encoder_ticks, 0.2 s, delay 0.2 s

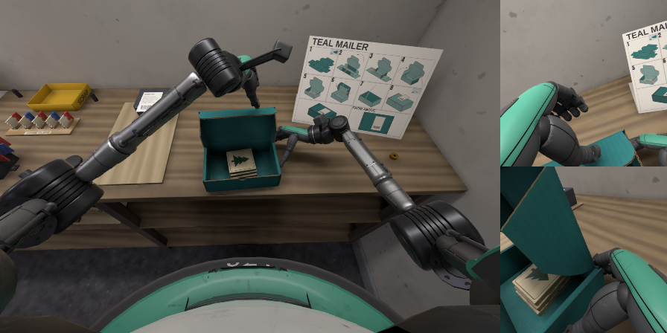R joints 30 22 -26 63 89 -65 -19, 502 -83 907, -38 66 -64, 87 50 0, 96, tips 15 -12 123, 21 106 124, 4 106 125, -13 107 122, -28 104 102. L joints 48 23 -52 111 16 -79 69, 521 -23 1123, 25 -32 -91, -97 -7 -24, 52, tips 15 -14 125, 21 -80 126, 4 -81 125, -12 -81 121, -27 -83 109. Torso joints 390. Base. Head -1 55. Camera 79 -2 1437, 57 -1 -82, -2 -100 0
2384,2297,1755,2760,3064,1311,1829,96,15,-12,123,21,106,124,4,106,125,-13,107,122,-28,104,102,2594,2306,1453,3314,2230,1145,2835,52,15,-14,125,21,-80,126,4,-81,125,-12,-81,121,-27,-83,109,390,0,0,2048,2035,2670

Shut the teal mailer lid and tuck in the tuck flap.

2384,2297,1755,2761,3063,1312,1830,96,15,-12,123,21,106,124,4,107,125,-12,107,122,-28,105,102,2547,2303,1459,3336,2289,1088,2852,52,15,-14,125,21,-80,126,4,-81,125,-12,-80,121,-27,-83,109,390,0,0,2048,2035,2670
